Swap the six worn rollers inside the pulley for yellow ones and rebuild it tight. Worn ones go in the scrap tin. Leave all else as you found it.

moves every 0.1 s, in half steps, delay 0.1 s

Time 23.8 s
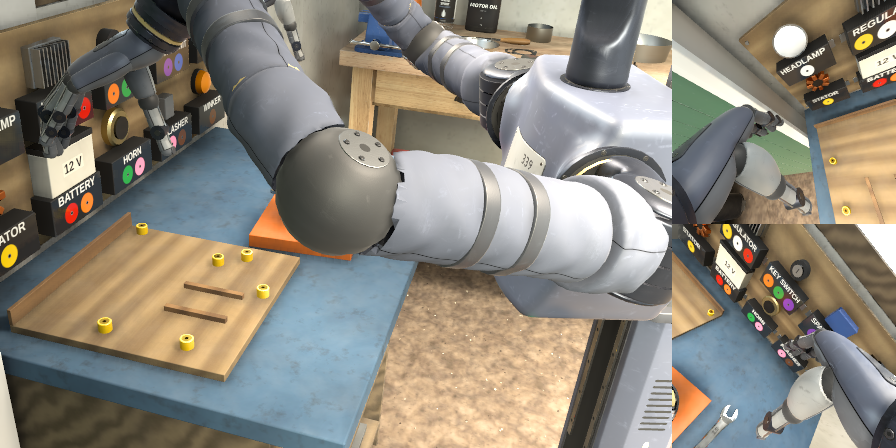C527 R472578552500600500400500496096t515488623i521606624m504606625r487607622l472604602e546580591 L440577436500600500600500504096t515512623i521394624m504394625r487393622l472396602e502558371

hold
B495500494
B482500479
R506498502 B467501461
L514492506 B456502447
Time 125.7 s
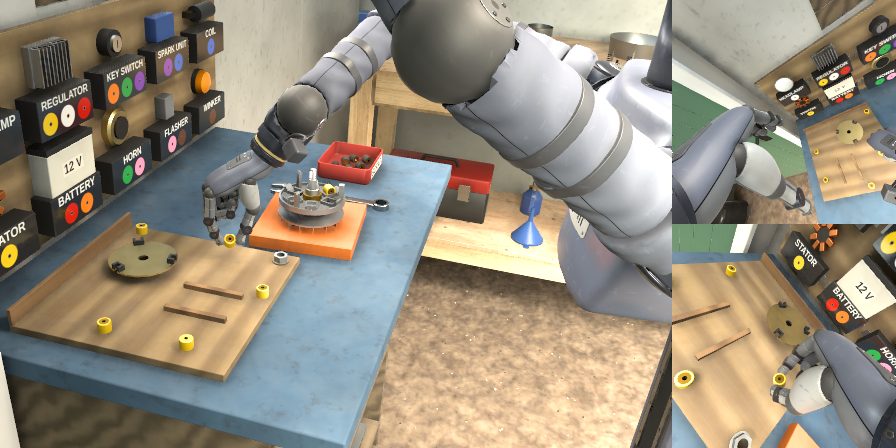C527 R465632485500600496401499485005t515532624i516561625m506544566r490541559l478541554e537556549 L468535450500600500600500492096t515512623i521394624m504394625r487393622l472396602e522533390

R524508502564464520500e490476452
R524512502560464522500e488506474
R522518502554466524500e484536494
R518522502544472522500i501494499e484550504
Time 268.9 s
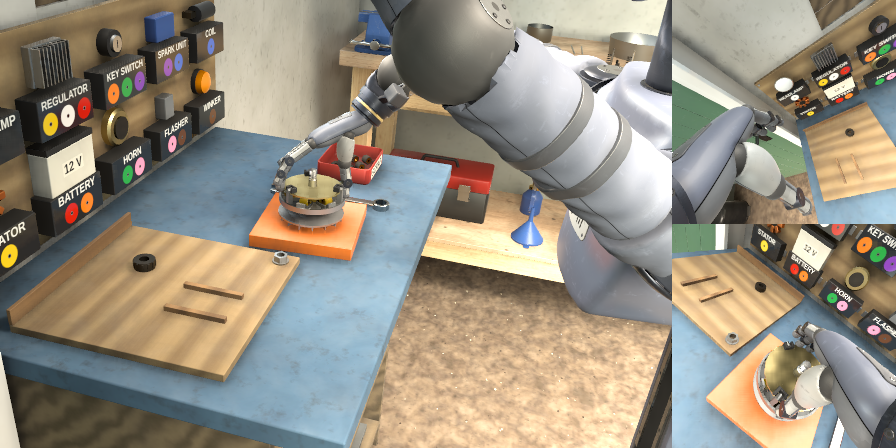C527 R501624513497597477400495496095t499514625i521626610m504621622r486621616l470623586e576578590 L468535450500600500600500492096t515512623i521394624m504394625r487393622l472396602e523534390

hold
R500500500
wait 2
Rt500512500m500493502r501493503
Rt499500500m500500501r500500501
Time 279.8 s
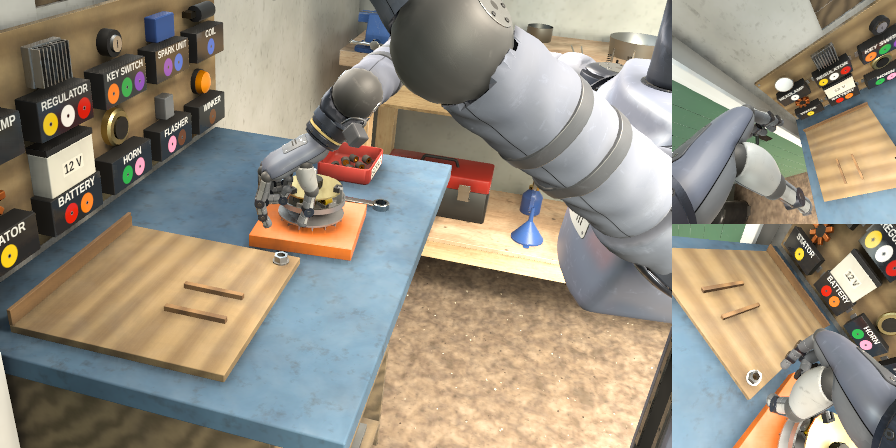C527 R485629489501600500401501485023t515520625i515573626m506544573r490540563l478539557e546573568 L468535450500600500600500492096t515512623i521394624m504394625r487393622l472396602e522533390

R498528490r500500502
R500510498r500500502l501500501
hold
hold
R500518496500534500500t500505500i500495500
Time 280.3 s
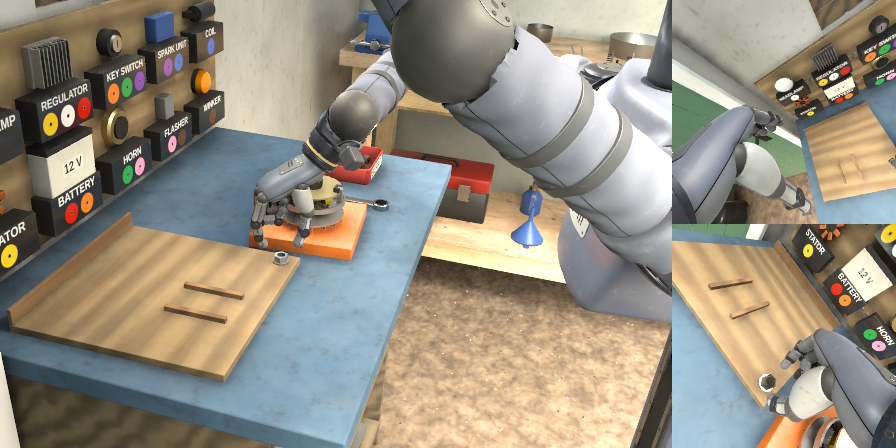C527 R484634487500600500401500485023t515520625i515573626m506544574r490540566l479539559e543577565 L468535450500600500600500492096t515512623i521394624m504394625r487393622l472396602e522533390

R502534490500560500500i500494500e466514452
R502530490500546502500t500505500i500494500
R500516496t500505500i500494500
Rt500504500i500494500
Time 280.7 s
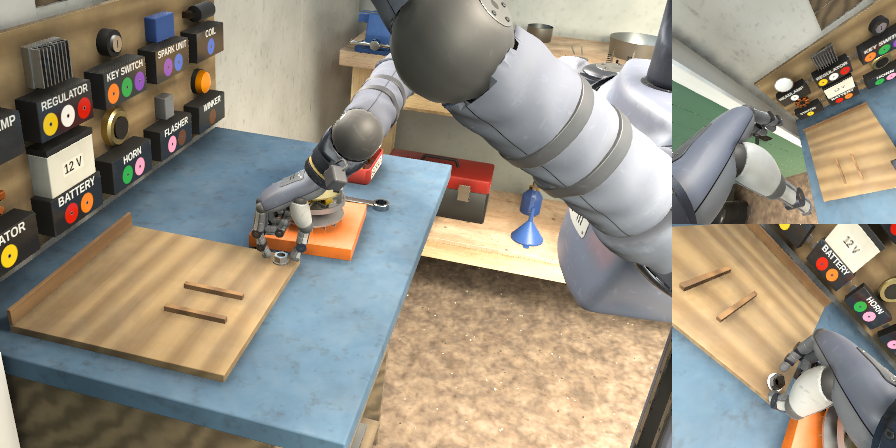C527 R484639486500600499401500513015t515525625i515568626m506544574r490540566l479539559e538580558 L468535450500600500600500492096t515512623i521394624m504394625r487393622l472396602e522533390

R502504502t500505500i501494500
Rt500505500i501493500
R500504500502500498500t500505500i501493500
Rt499501499i500496499
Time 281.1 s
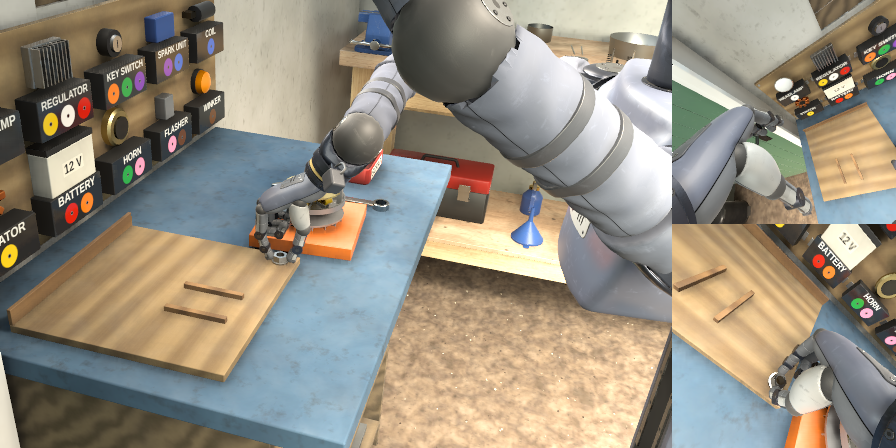C527 R484639486499600499401499514008t515530625i516563626m506544574r490540566l479539559e538580558 L468535450500600500600500492096t515512623i521394624m504394625r487393622l472396602e522533390

Rt500507498i501491497r500500499
Rt501514496i502486495m500500497r500500497l500500498
R502502500t502519494i503482493
R504488502500496498500m500500497r500500497l501500497
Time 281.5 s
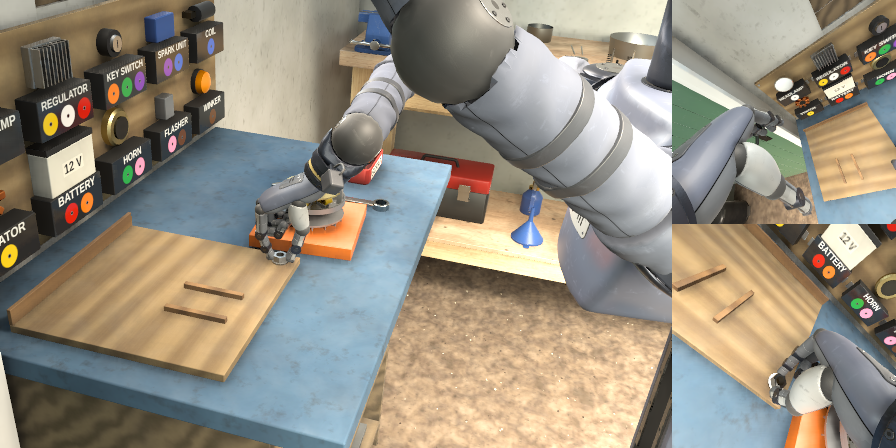C527 R484639486499600500401499515006t515531625i515560626m506544573r490540565l479539559e538580558 L468535450500600500600500492096t515512623i521394624m504394625r487393622l472396602e522533390

R504470506500494498500t502518494i503482493m500500497r500500497
R508446520500484500500m500500497l501500498
R512428536500472500500m500500497r500500497l500500498
R518420554500458500500e562458574
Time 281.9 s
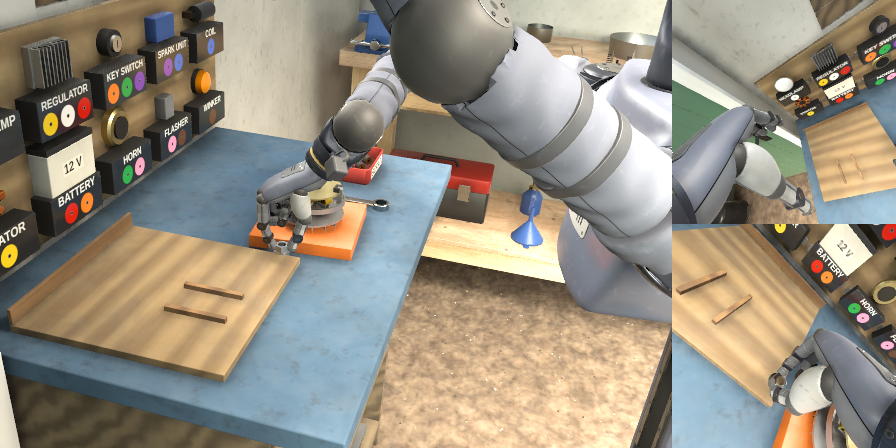C527 R485633488500600500400500509005t515531624i516560626m507544569r491540561l480539555e540577561 L468535450500600500600500492096t515512623i521394624m504394625r487393622l472396602e522533390

R524420568500448500500m500500497r500500497l500500498
R526428576498440500500
R526438580498438498500m500500497r499501498l500501498
R524454578500440498500
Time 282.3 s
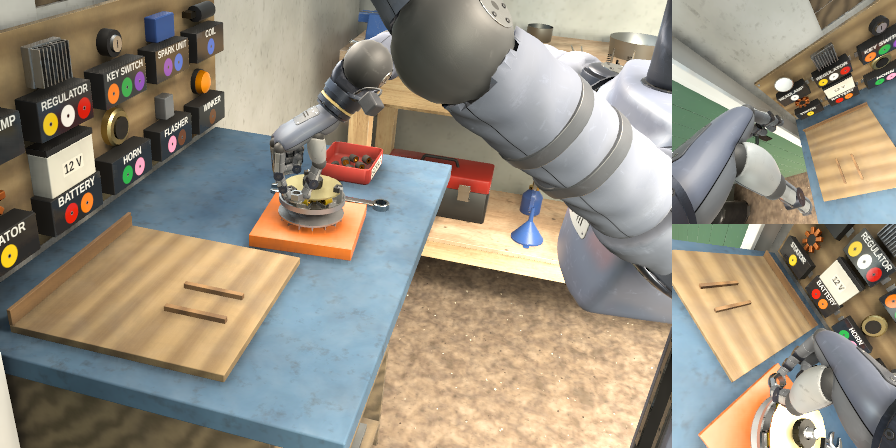C527 R490617501500600500404500473005t515531624i516560626m507544566r491540558l479539553e556570577 L468535450500600500600500492096t515512623i521394624m504394625r487393622l472396602e522533390

R524472570500444500500m500501498l500501499
R518496550500458500500r500501499l500501499
R510512532500474500500
R504514514500486500500
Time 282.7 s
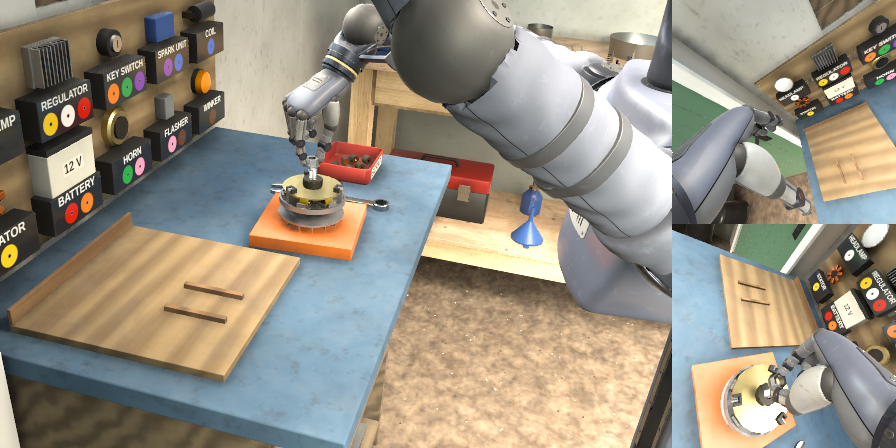C527 R495610516500600499421500439006t515531624i516560626m507545563r490541557l478541552e570573587 L468535450500600500600500492096t515512623i521394624m504394625r487393622l472396602e522533390

Rr500502499l500501500
hold
hold
R498504500502500500500
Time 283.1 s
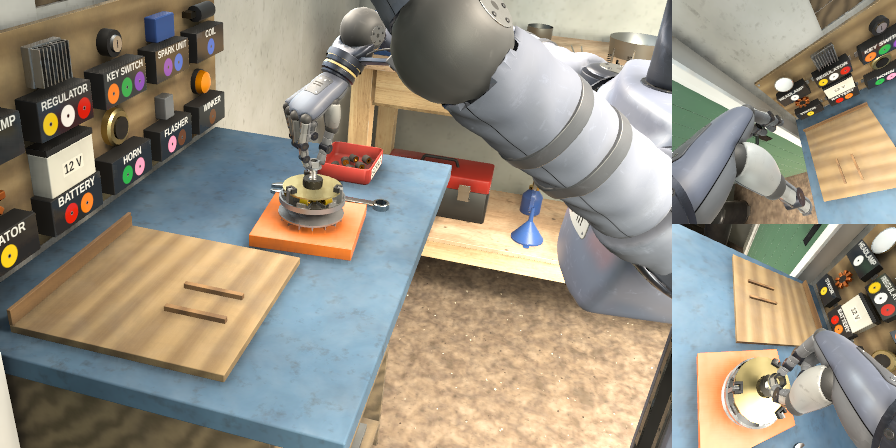C527 R495612518500600499425500434006t515531624i516560626m507545563r490543556l478542551e571574588 L468535450500600500600500492096t515512623i521394624m504394625r487393622l472396602e522533390

R498508502
R498514502
R500516500
R500516500
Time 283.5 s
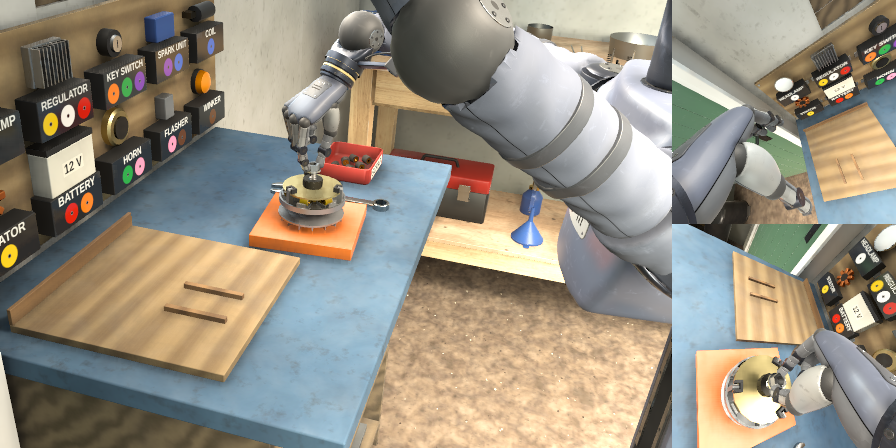C527 R495614518500600500425500434006t515531624i516560626m507545563r490543556l478542551e571575587 L468535450500600500600500492096t515512623i521394624m504394625r487393622l472396602e522533390

R500512500
R500508500
hold
hold
R500502500500522500500e500488498
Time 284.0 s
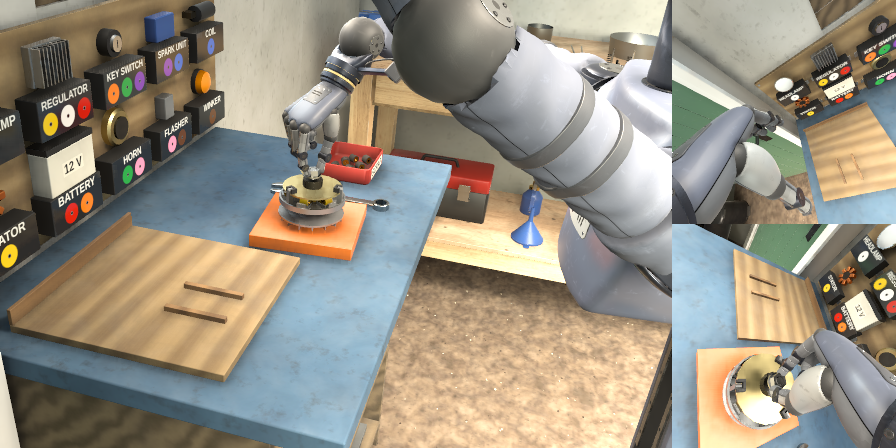C527 R495616518500600500425500434006t516531624i516559625m507545563r490543556l478542551e571576588 L468535450500600500600500492096t515512623i521394624m504394625r487393622l472396602e522533390

R500502500500546500500
R500504502500566500500
R500504502502578498500
R498504500502584498500
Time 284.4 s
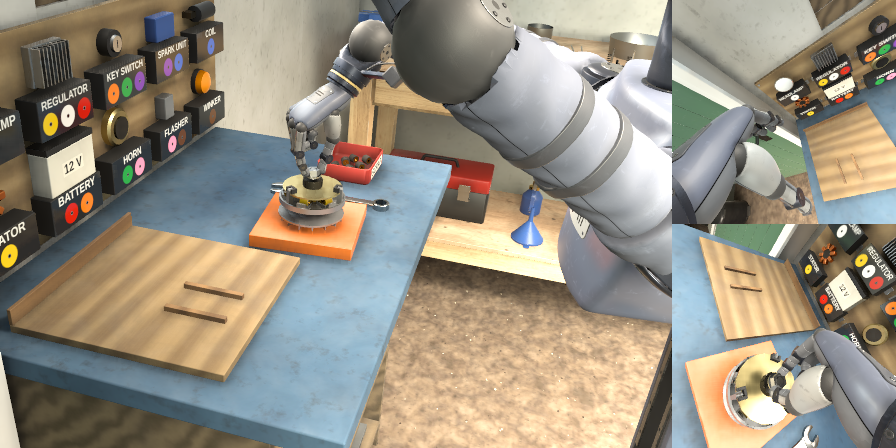C527 R495616518500600500409500458006t515531624i516559625m507545563r490543556l478542551e571573588 L468535450500600500600500492096t515512623i521394624m504394625r487393622l472396602e522533390

R498504500500586500500e458480474
R500502502500578500500
R500502500502562500500i503484494
R498502500502536500500
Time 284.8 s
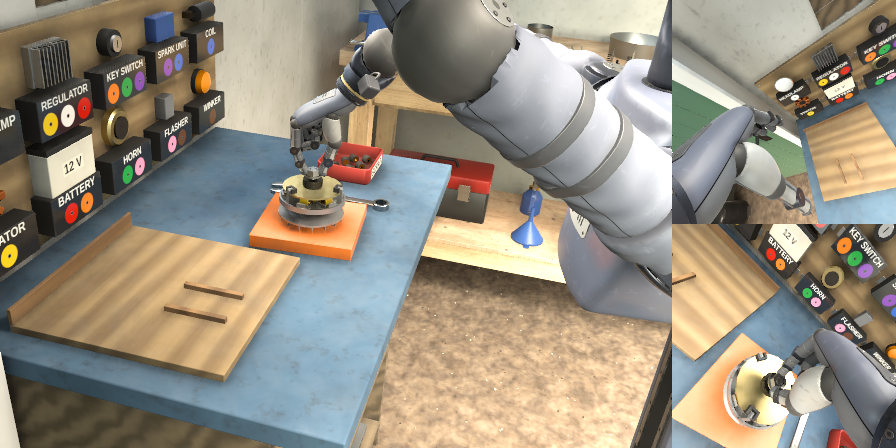C527 R495616518500600500401500516006t515531624i516559625m507545563r490543556l478542551e563570583 L468535450500600500600500492096t515512623i521394624m504394625r487393622l472396602e522533390

R500502500500514500500
hold
hold
R484502496t503514496i501488496
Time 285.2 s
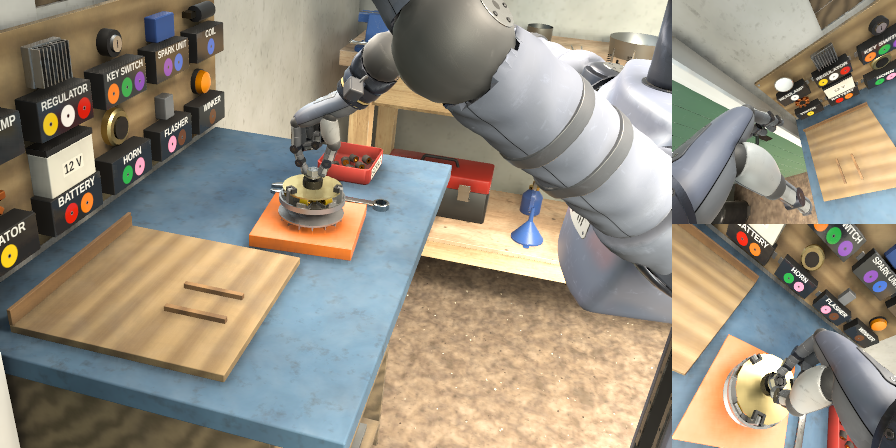C527 R495616518500600500405500532006t514531624i516559625m507545563r490543556l478542551e560569580 L468535450500600500600500492096t515512623i521394624m504394625r487393622l472396602e522533390

R474500490t501505499i500496499
R486500476t501501500i500503501
R504502470t503503499i500506501
R528502498
